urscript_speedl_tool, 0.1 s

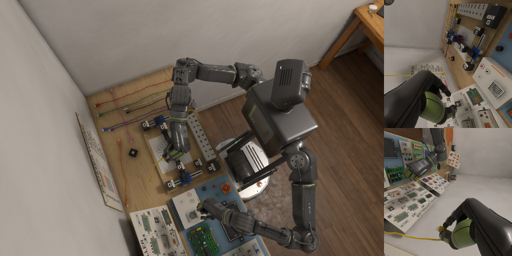R -56 899 259, -59 64 -49, 64 0 -77, 2, tips 16 33 125, 17 55 127, 7 45 65, -10 42 57, -21 41 52. L 77 1189 98, -60 75 -28, 42 0 -91, 10, tips 15 -29 124, 15 -64 125, 6 -43 74, -10 -40 66, -22 -39 60. Base. Camera 1424, 3 92 38, 100 -3 0

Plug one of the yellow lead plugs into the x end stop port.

speedl(in_tool([0.000, 0.000, 0.000, 0.00, 0.00, 0.00]), a=5) # right
rq_move(254) # right
set_thumb([0.000, 0.000, 0.000]) # right
set_index([0.000, 0.000, 0.000]) # right
set_middle([0.000, 0.000, 0.000]) # right
set_ring([0.000, 0.000, 0.000]) # right
set_little([0.000, 0.000, 0.000]) # right
speedl(in_tool([0.000, 0.000, 0.000, 0.00, 0.00, 0.00]), a=5) # left
rq_move(227) # left
set_thumb([0.000, 0.000, 0.000]) # left
set_index([0.000, 0.000, 0.000]) # left
set_middle([0.000, 0.000, 0.000]) # left
set_ring([0.000, 0.000, 0.000]) # left
set_little([0.000, 0.000, 0.000]) # left
set_base([0.000, 0.000, 0.00])
